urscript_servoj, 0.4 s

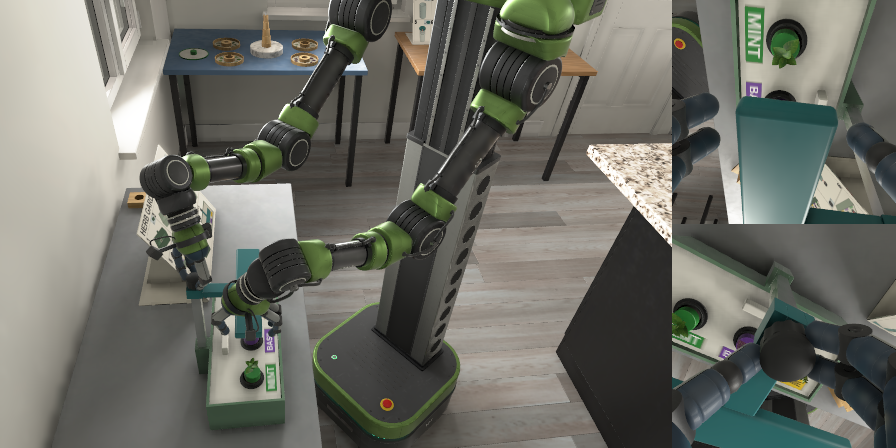R joints -8 42 68 37 -99 110, 697 -73 1104, 0 -5 -100, -5 -100 5, 23, tips 0 -20 145, 12 21 146, -12 19 146. L joints -6 31 78 28 -79 156, 673 82 1064, -12 -17 -98, 81 -59 0, 77, tips 0 47 145, 12 -46 146, -12 -47 146. Torso joints 764. Base. Camera 1056 655 1916, -56 -52 -64, -72 70 6
servoj([-0.1438, 0.7337, 1.1818, 0.6425, -1.7247, 1.9231]) # right
rq_move(209) # right
set_thumb([0.000, -0.020, 0.145]) # right
set_index([0.012, 0.021, 0.146]) # right
set_middle([-0.012, 0.019, 0.146]) # right
servoj([-0.1074, 0.5471, 1.3679, 0.4881, -1.3703, 2.7264]) # left
rq_move(100) # left
set_thumb([0.000, 0.047, 0.145]) # left
set_index([0.012, -0.046, 0.146]) # left
set_middle([-0.012, -0.047, 0.146]) # left
set_torso([0.764])
set_base([0.000, 0.000, 0.0000])

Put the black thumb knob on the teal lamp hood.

servoj([-0.1546, 0.6301, 1.3556, 0.4749, -1.4621, 2.4315]) # right
rq_move(240) # right
set_thumb([0.000, -0.013, 0.143]) # right
set_index([0.012, 0.016, 0.144]) # right
set_middle([-0.012, 0.013, 0.145]) # right
servoj([-0.1108, 0.5468, 1.3689, 0.4865, -1.3697, 2.7298]) # left
rq_move(136) # left
set_thumb([0.000, 0.036, 0.145]) # left
set_index([0.012, -0.037, 0.146]) # left
set_middle([-0.012, -0.037, 0.147]) # left
